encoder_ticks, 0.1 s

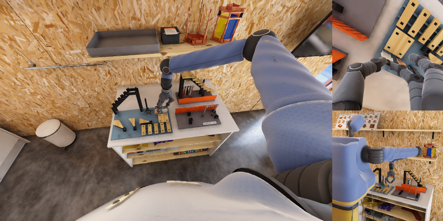R joints 90 29 -112 100 -66 -4 44, 744 -99 106, 1 4 -100, -44 90 3, 32, tips 0 -13 174, 15 66 178, -15 16 176. Torso joints 794. Head -9 52. Camera 133 -16 843, 61 -9 -79, -15 -99 0
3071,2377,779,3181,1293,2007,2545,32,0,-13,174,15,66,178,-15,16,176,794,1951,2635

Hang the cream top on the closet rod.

3074,2378,780,3183,1290,2009,2546,17,0,-9,173,15,66,178,-15,9,174,794,1952,2634
